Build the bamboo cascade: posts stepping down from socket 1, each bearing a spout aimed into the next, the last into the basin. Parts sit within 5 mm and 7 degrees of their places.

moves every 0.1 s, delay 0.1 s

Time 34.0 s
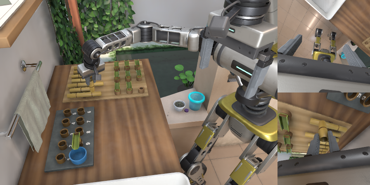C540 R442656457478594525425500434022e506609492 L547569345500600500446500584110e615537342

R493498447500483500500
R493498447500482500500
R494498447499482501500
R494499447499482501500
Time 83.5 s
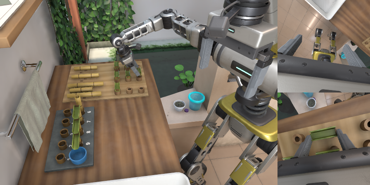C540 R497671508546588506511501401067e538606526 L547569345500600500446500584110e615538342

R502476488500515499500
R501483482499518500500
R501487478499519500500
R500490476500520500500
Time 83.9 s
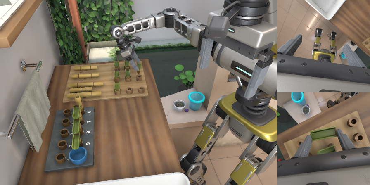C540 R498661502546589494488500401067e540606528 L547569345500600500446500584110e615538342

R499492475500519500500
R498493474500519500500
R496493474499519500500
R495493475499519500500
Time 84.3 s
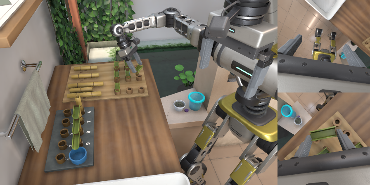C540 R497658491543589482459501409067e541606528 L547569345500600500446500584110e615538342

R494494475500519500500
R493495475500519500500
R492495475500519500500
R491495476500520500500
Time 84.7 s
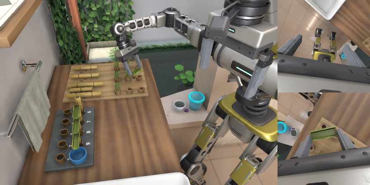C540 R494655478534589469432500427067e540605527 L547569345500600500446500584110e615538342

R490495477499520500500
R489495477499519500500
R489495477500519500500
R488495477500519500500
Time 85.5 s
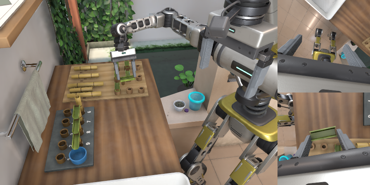C540 R484651459512589455403500474067e537605526 L547569345500600500446500584110e615538342

R483495481500519500500
R483495482500519500500
R483495482500519500500
R482495482500519500500
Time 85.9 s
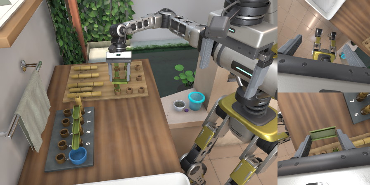C540 R477648451499589454400500503067e533605523 L547569345500600500446500584110e615538342

R481495483500519500500
R480495484500519501500
R480495486500519501500
R480495486500520500500
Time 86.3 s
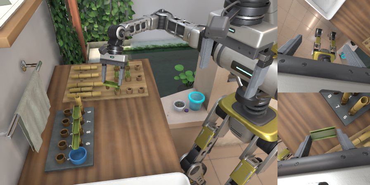C540 R468646443485589456405499532067e527605519 L547569345500600500446500584110e615538342

R479495487500520500500e486496488 Le500500500
R478495488500519500500
R478495488500519500500
R478496489500519500500
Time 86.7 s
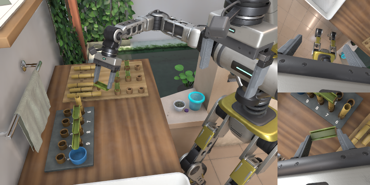C540 R459644437473589463419500558067e521603514 L547569345500600500446500584110e615538342

R477496490500519501500
R477496491500519501500
R477497492500519500500
R477498493500519500500
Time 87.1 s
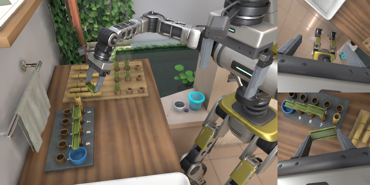C540 R449642433463589472439499579067e514602506 L547569345500600500446500584110e615538342

R476500494500519500500
R476502496500519500500
R477505497500519501500e488495478
R481510499500519501500
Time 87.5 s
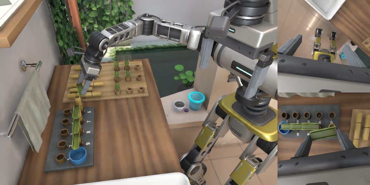C540 R438643430457589484465500594067e508601496 L547569345500600500446500584110e615538342

R486512500500517501500
R493510500500510500500
hold
hold
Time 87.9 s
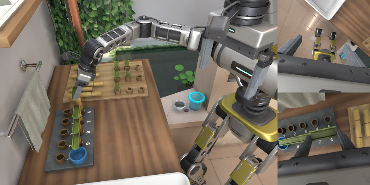C540 R433647430454589493484499599067e504601489 L547569345500600500446500584110e615538342

hold
R500504501
R500508501
R500511501499500500500
R500511500
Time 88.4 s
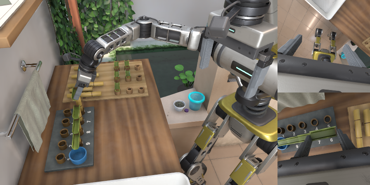C540 R433649430454589493484499599067e505602490 L547569345500600500446500584110e615538342

R500512500
R500512500
R500510500
R500507500
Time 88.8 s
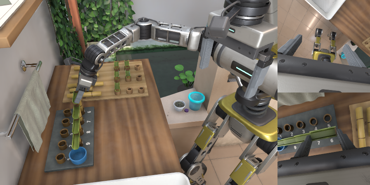C540 R433654430454589492484500599067e505603490 L547569345500600500446500584110e615538342

hold
R500501500
hold
hold
R500501500500500499514
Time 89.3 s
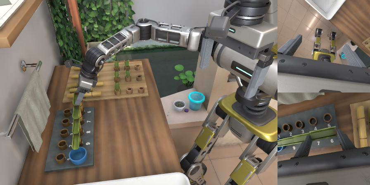C540 R433655430454588492484500599067e505604490 L547569345500600500446500584110e615538342

hold
hold
hold
R503494500
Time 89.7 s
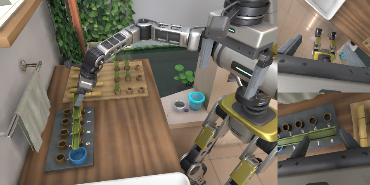C540 R433656430455589492484500599081e504604490 L547569345500600500446500584110e615538342

R508485501
R513480509500500501480
R518482523
R518491535500501501463
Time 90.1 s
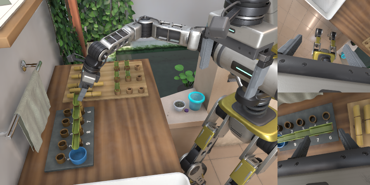C540 R437649433454588492484500599062e506603493 L547569345500600500446500584110e615538342

R515504542500502501500
R512513546500502501494
R511516547
R511516547500501500500
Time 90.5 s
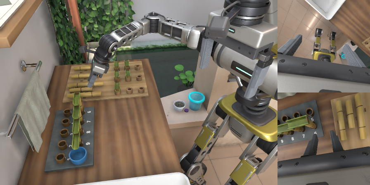C540 R444652453452588493486500599033e516604509 L547569345500600500446500584110e615538342

R511517547500502501500
R510518546
R510518546
R509519545500501500500
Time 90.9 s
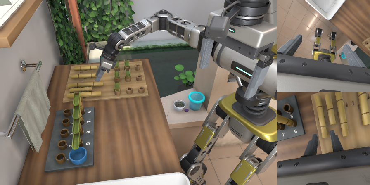C540 R448659473451587494488500599033e529606521 L547569345500600500446500584110e615538342

R507523542
R503525533
R498524519
R497518508
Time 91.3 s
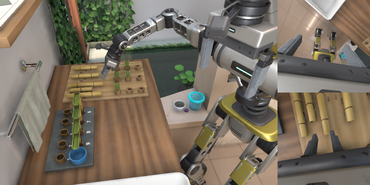C540 R450669490451587494489500599033e539606527 L547569345500600500446500584110e615538342

R498508502
hold
hold
hold
R495508498
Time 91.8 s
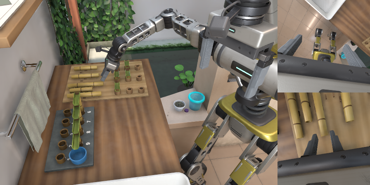C540 R449673491451587494489500599033e538606526 L547569345500600500446500584110e615538342

R490516497500500501500
R489519498
R491517499
R494512500
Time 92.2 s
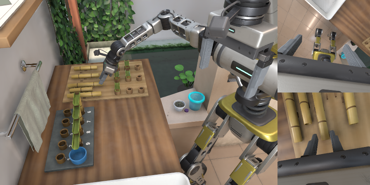C540 R446678490450587494489500599033e534606524 L547569345500600500446500584110e615538342

R496507500
R497504500
hold
hold
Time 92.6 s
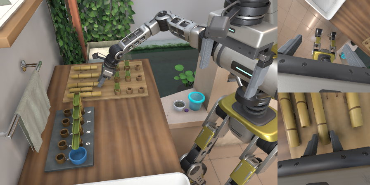C540 R444682490450587494489500599033e531607522 L547569345500600500446500584110e615538342

R500500500501500500477
hold
hold
hold
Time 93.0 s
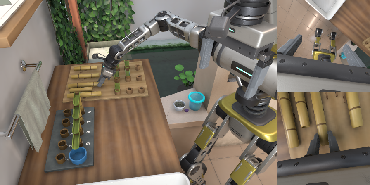C540 R444682490450587495489499599022e531607522 L547569345500600500446500584110e615538342

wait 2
R500486500
R501473500500501499500
R502475499500507497500
R503484499500513494500
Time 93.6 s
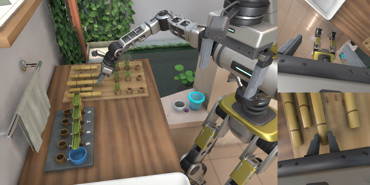C540 R444676490451587495490499599022e532606523 L547569345500600500446500584110e615538342

R503488496499516492500
R505488494499517490500
R507486490499516490500
R509485487498515490500
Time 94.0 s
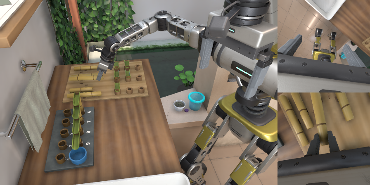C540 R446670488462592505512500599022e529606520 L547569345500600500446500584110e615538342

R510484484497515489500
R509481481496515489500e485494487 Le500499500
R510480478496514489500
R510478475495514489500
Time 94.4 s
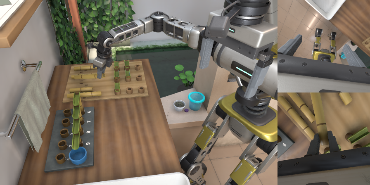C540 R450663481479597508535500594022e523605515 L547569345500600500446500584110e615538342

R511478472494514488500
R510476470493513488500
R509474467492513489500
R508473464492513490500
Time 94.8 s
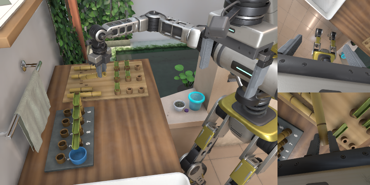C540 R455651467500600500556500583022e514602506 L547569345500600500446500584110e615538342

R507473461491512490500
R505472459491512490500
R504471456490512490500
R502471454489513491500e487489476
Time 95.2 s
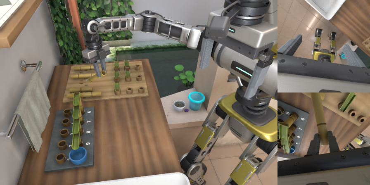C540 R458640452513598488570500572022e510599499 L547569345500600500446500584110e615538342

R500472452489513491500e488488474
R498473450489512492500
R495474449489512493500
R492475449488513494500
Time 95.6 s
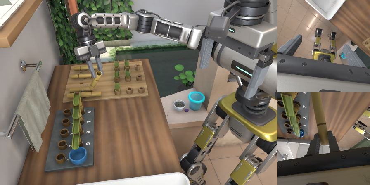C540 R459627431522592468582500557022e504595487 L547569345500600500446500584110e615537342

R489478449488514494500
R487482449488514495500
R484486451488514496500
R481489455488514497500
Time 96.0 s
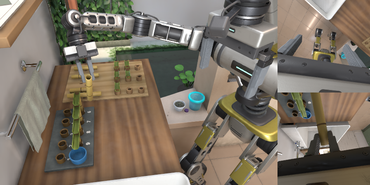C540 R454617408522583448592500539022e501593473 L547569345500600500446500584110e615537342

R479493459488515497500
R479497463489515498500
R479501469489515499500
R478504474489516500500
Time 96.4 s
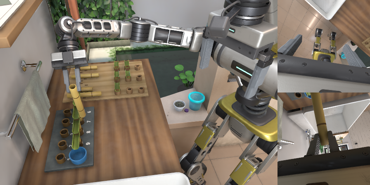C540 R446614389512571431598500517022e499594462 L547569345500600500446500584110e615537342

R479507479490517500500
R480509483490516501500
R478513486491515502500
R477519487491515501500
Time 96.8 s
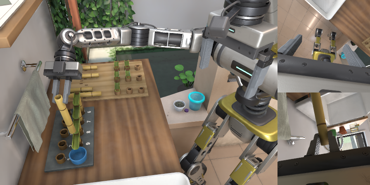C540 R437617379494559419600500493022e499599462 L547569345500600500446500584110e615537342

R479525488493517501500
R482528490495518502500
R486525491498518501500
R491520491500516500500
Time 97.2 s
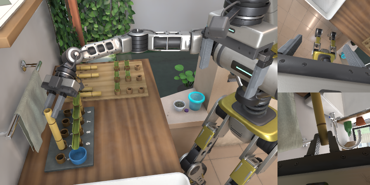C540 R428627373472550418595500468022e499606464 L547569345500600500446500584110e615537342

R496510493500509500500
hold
hold
hold
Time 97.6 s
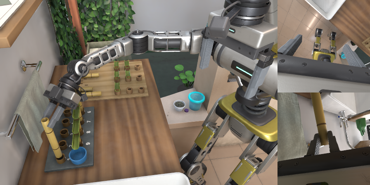C540 R425633370460549423589500454022e499606463 L547569345500600500446500584110e615537342

R500503501501500500500
R500507501
R500511500
R500512500500501500500
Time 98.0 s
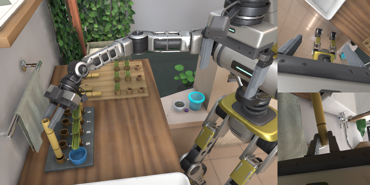C540 R425635371460550423589500454022e499607463 L547569345500600500446500584110e615537342

R500511500
R500512501
R500510500
R500507500
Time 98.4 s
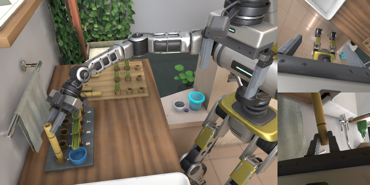C540 R425640371459550423588500453022e499609463 L547569345500600500446500584110e615537342

R500503500
hold
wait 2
R500501500501500500515
hold
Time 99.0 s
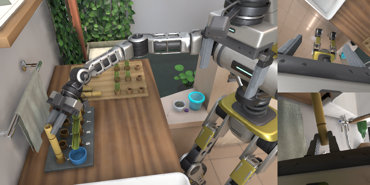C540 R425641371459550423588500453022e499610463 L547569345500600500446500584110e615537342

hold
hold
R501499502
R506493511
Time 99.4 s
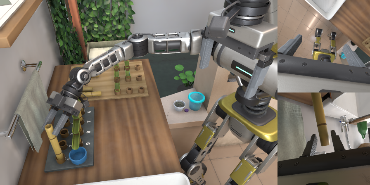C540 R425641371459551424588501453037e499610463 L547569345500600500446500584110e615537342

R511487520500499500500
R513487523504494498500
R513492522509488496500
R513496521510485496500
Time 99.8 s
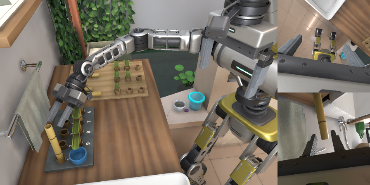C540 R429637378463553424590501456037e499607472 L547569345500600500446500584110e615537342

R512500523510484496500
R512501524511485496500
R511503524512485497497
R510505524512485498497
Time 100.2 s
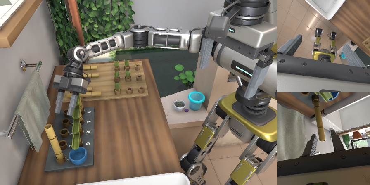C540 R435636388484567427598501478037e500605473 L547569345500600500446500584110e615537342

R510506525512485498500
R510506525512485499500
R510507525512485500500
R510508525512486501500
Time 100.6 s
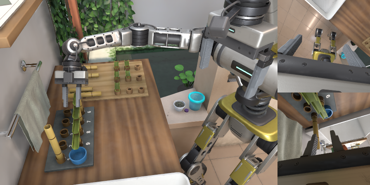C540 R439639400501579439600500502034e499602471 L547569345500600500446500584110e615537342

R509508526511486501500
R508508526511485502500
R508508525512485503500
R508508525512485503500
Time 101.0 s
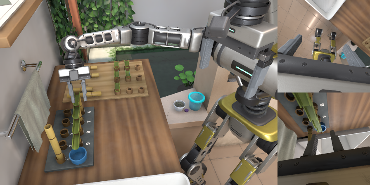C540 R443642411511588455597501524034e499600471 L547569345500600500446500584110e615537342

R507508526511485504500
R506509526511486505500
R506508525510486505500
R507508525510485505500
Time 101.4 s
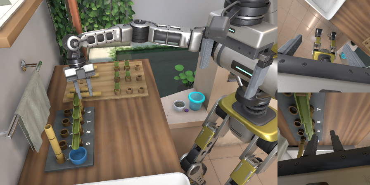C540 R446646422513596474589501546034e500599474 L547569345500600500446500584110e615537342

R506509525510485506500
R505509525510486507500
R505509524509486507500e507495519
R505509524508485508500e508498522
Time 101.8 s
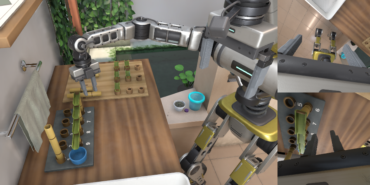C540 R448650434507599491576500565034e502599482 L547569345500600500446500584110e615537342

R505509524508485508500e509502523
R504509523508486508500e510502522
R504509523507486509500e511502523
R504509523506485510500
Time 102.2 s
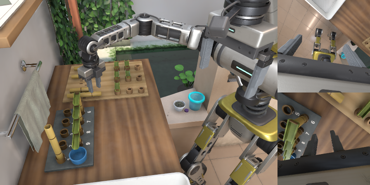C540 R450654444495600504560500580034e506599491 L547569345500600500446500584110e615537342

R503510523506485510500
R503510522505486510500
R503511521505486510500
R503511520504485510500
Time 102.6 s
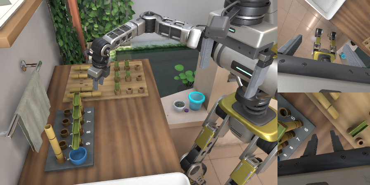C540 R452658454478597509540500592034e512601503 L547569345500600500446500584110e615538342

R502512520503485511500
R502513520503486511500
R501513518502486511500
R500514516501485512500
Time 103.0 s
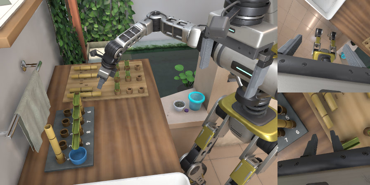C540 R453663463460591508518500598034e521604514 L547569345500600500446500584110e615538342

R498517514501485512500
R495518510501486511500
R494517505500488510500
R496511502499492506500
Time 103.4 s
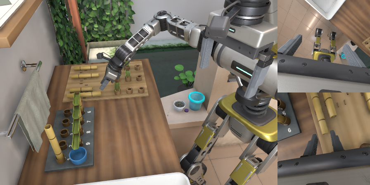C540 R452670469444583498496499600034e530607521 L547569345500600500446500584110e615538342

hold
hold
hold
R494507499
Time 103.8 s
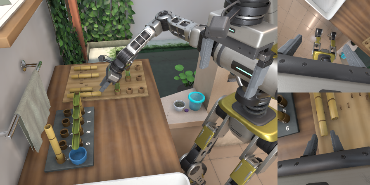C540 R451673470440580493488500599034e532607523 L547569345500600500446500584110e615538342

R488514498500501499500
R487517498
R489515499
R492511500
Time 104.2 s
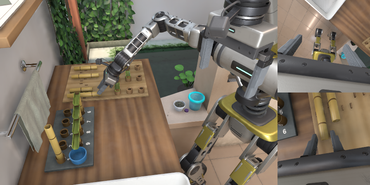C540 R446678469441580494489500599034e527607519 L547569345500600500446500584110e615538342

R495506500
R497503499
hold
R500501500
